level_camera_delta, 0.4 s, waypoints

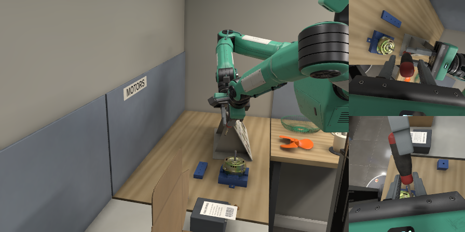R 217 440 1207, 0 74 -67, -100 0 -1, 27. L 208 395 1150, -5 71 71, 0 -71 71, 50. Base. Camera 1563, 0 32 95, 100 0 0

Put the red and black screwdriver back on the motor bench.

R491504536502510500473 L502481436466501498500 B500500500
